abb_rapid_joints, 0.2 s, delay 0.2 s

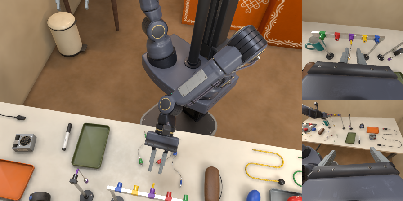R joints 24 -2 -29 84 45 97 76, 358 -412 402, 55 67 -50, 77 -64 -1, 110. L joints -2 19 1 114 69 -42 118, 563 315 234, 74 43 -51, 52 -85 4, 24. Torso joints 493. Camera 783 520 1090, -39 -41 -83, -72 69 0
T_ROB_R: MoveAbsJ [24.0,-2.1,-29.3,84.5,44.9,97.1,75.8], vmax, fine, tool0;
T_ROB_R: g_MoveTo 110.0;
T_ROB_L: MoveAbsJ [-2.3,19.0,1.0,114.4,68.6,-42.2,118.5], vmax, fine, tool0;
T_ROB_L: g_MoveTo 23.7;
Set_torso [492.9];

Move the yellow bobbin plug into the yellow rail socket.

T_ROB_R: MoveAbsJ [24.1,-2.1,-29.3,84.5,44.9,97.2,75.8], vmax, fine, tool0;
T_ROB_L: MoveAbsJ [-3.4,23.1,0.4,111.5,70.1,-47.3,118.5], vmax, fine, tool0;
